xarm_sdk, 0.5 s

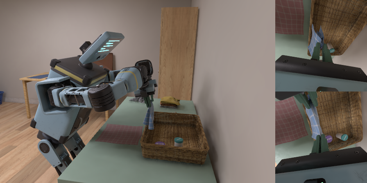R 506 -69 259, 25 25 -94, 97 -4 25, 3. L 506 30 260, 25 -18 -95, 97 1 25, 9. Base. Camera 640 -1151 622, -18 95 -25, 98 19 1
right.set_servo_cartesian([506.3, -69.0, 259.5, 165.3, -14.3, 91.6])
right.set_gripper_position(21)
left.set_servo_cartesian([505.7, 30.3, 259.7, 165.1, 10.2, 87.7])
left.set_gripper_position(70)
base.move(0.0, 0.0, 0.0)

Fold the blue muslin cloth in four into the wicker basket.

right.set_servo_cartesian([505.4, -70.0, 259.9, 165.2, -14.3, 91.6])
right.set_gripper_position(0)
left.set_servo_cartesian([504.8, 29.4, 260.2, 165.0, 10.1, 87.7])
left.set_gripper_position(40)
base.move(7.3, 11.1, 0.0)
